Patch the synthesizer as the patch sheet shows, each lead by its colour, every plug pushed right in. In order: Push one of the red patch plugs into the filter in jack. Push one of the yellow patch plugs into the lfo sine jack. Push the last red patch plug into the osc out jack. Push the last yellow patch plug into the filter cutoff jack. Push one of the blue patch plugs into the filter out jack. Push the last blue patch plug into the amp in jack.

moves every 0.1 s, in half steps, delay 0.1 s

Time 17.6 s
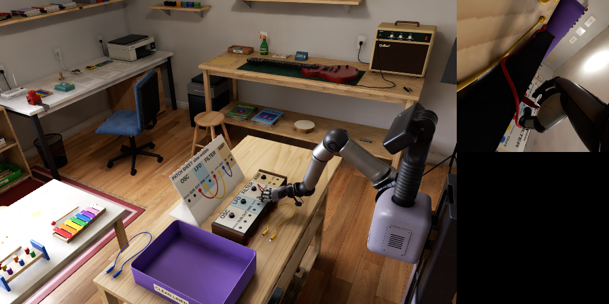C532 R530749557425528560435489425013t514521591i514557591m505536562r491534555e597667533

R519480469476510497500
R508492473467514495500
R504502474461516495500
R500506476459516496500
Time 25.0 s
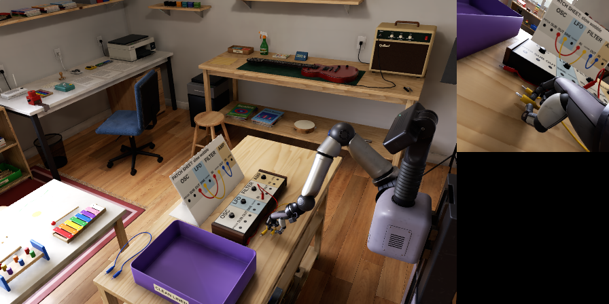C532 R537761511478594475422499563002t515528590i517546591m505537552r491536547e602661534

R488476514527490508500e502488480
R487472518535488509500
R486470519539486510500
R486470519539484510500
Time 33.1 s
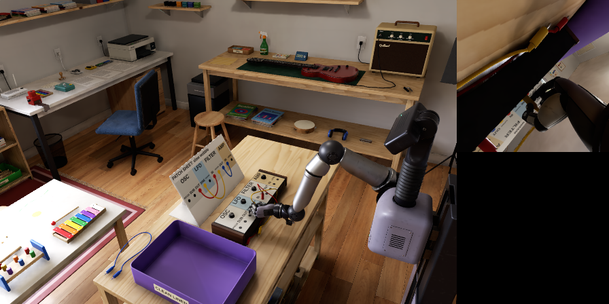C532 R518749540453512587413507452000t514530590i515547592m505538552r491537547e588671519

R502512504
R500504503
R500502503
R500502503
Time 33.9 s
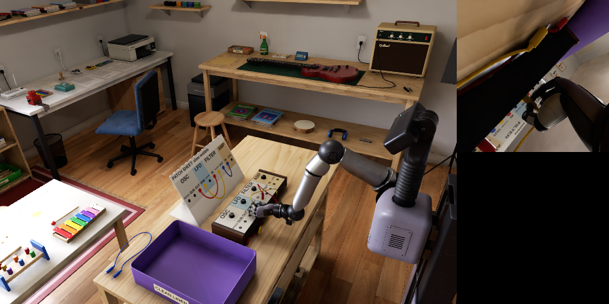C532 R518749540453513587413508452000t514529590i515546592m505538552r491537547e589671518

R505502504494500510500
R505510504
R507518504
R509522502
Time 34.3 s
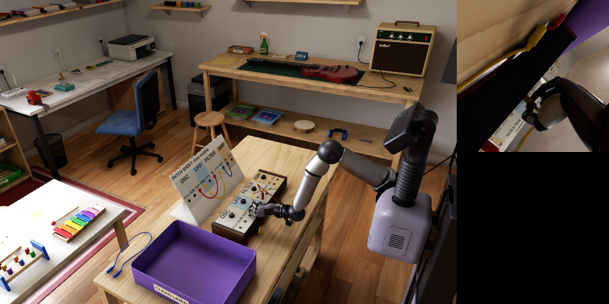C532 R518749541452513587413501452000t514530590i515547592m505538552r491537547e588672520

R510524504
R512522505
R509522508
R506522508
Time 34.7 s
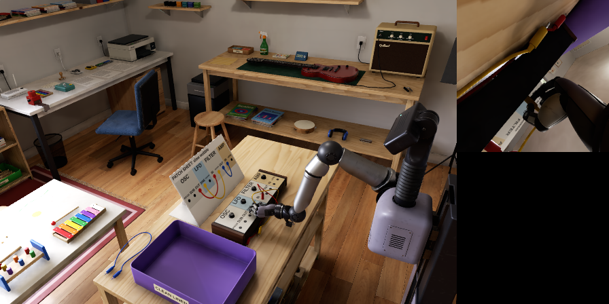C532 R519749541452512587413500451000t513531590i515548592m505538552r491537547e588673520

R503520505501500493500
R500518503504500490500
R497512500505500486500e501496496
R496504499505500486500e504492495
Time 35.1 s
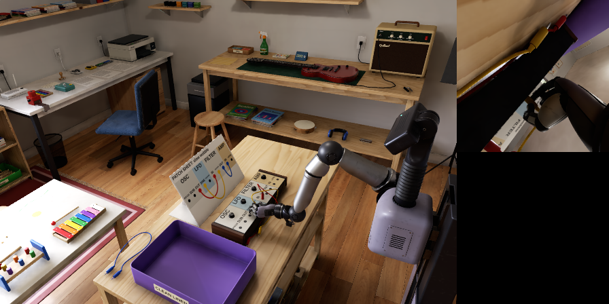C532 R519749541452513587413503451000t513531590i515548592m505538552r491537547e588672520

R497502500
hold
hold
hold
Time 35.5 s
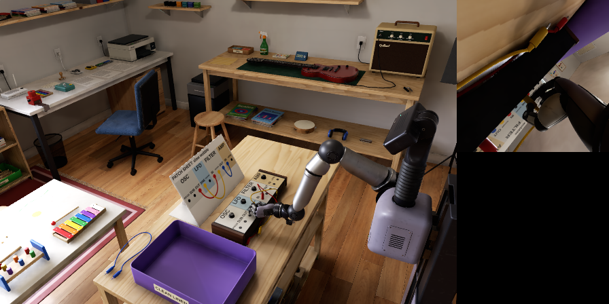C532 R518749540453514587413508452000t514530590i515547592m505538552r491537547e589671519

Rt502513492i503486491
Rt499500500i500499500
Rt500498500i500501500
Rt501498500i500502500
Rt501497499i500503499
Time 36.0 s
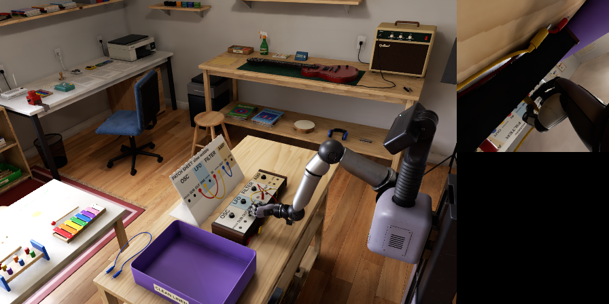C532 R518749540453514587413508452004t513528590i515549593m505538552r491537547e589671519

Rt501496500i500505499m500499502r500499502
Ri499504499m500498506r500498505
Rt501499501m500498506r500498505
R501492498501500498500i499500500m500499506r500498505
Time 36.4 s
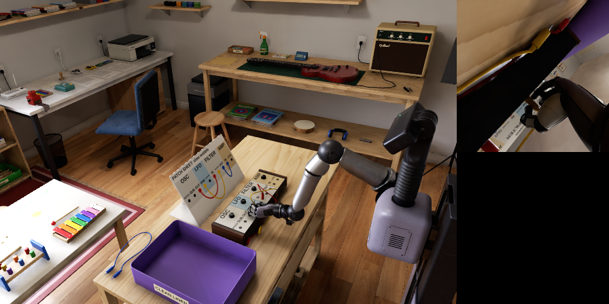C532 R518750541453514587413508452009t514524590i515554592m505537556r491535550e589671519

R501482498503500497500t500501500i500499500m500500505r500499504
R500472497504500495500
R500468497502500494500
R500472497502500494500
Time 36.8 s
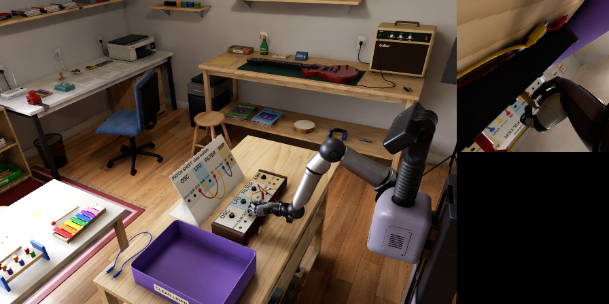C532 R518747541453513587413511452007t514525590i515553592m505536562r491534555e590669518

hold
hold
hold
Rt500503500i500496500
Rt500504500i501495500
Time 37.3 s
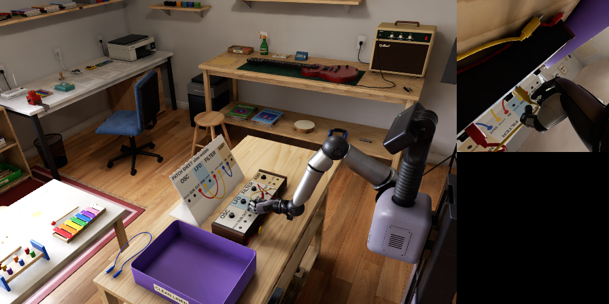C532 R518744540453514587413513452007t514525590i515553592m505536562r491534555e592666517

Ri501495500
Ri501495500
Rt500502500i500495500
Rt500502500i500495500
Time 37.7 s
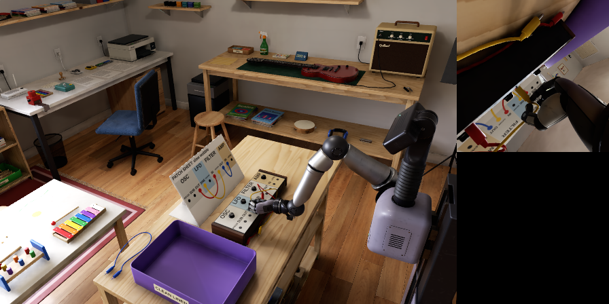C532 R518744540453514587413513452001t514529590i516548592m505536562r491534555e592666517

Rt500501500i500495499
Rt501509495i502490494m500500499r500500499
Rt503519488i505482486m500500497r500500498
Rt504526480i506477478
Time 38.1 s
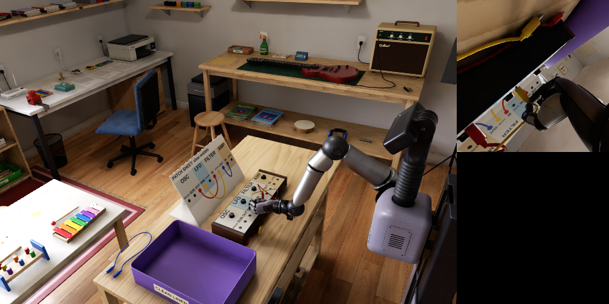C532 R518744540453514587413513452000t515530591i516544592m506536562r491534555e592666517

Rt504525482i506478480m500500497r500500498
Rt503523483i505479481m500500497r500500498
Rt504524482i506478480r500500498
R501506498i506477479m500500497r500500498
